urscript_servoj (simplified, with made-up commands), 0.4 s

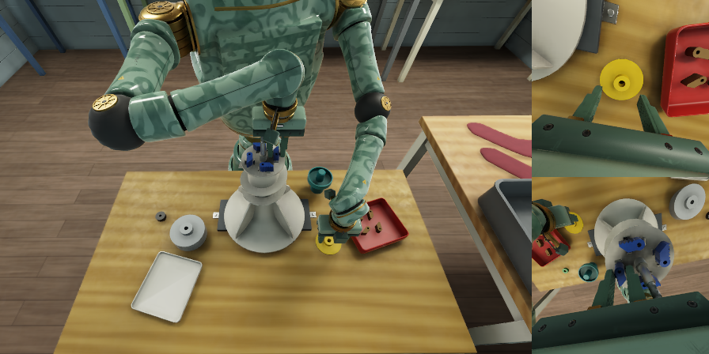R joints 95 28 -83 122 -129 120 73, 364 -77 328, -1 -2 -100, -34 -94 2, 19. L joints 61 2 -72 50 81 -95 53, 535 45 55, 0 1 -100, 36 93 1, 58. Torso joints 334. Base. Camera 743 -247 794, -55 20 -81, 36 93 -1
right: servoj([1.6574, 0.4847, -1.4494, 2.1215, -2.2475, 2.0889, 1.2738])
right: rq_move(210)
left: servoj([1.0726, 0.0374, -1.2584, 0.8717, 1.4081, -1.6528, 0.9275])
left: rq_move(120)
set_torso([0.334])
set_base([0.000, 0.000, 0.0000])

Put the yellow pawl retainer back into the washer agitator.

right: servoj([1.7248, 0.4812, -1.4074, 2.1062, -2.1874, 2.1353, 1.2460])
left: servoj([1.0432, 0.0345, -1.2671, 0.8452, 1.3725, -1.5997, 0.8959])
set_base([0.000, 0.000, 0.0003])
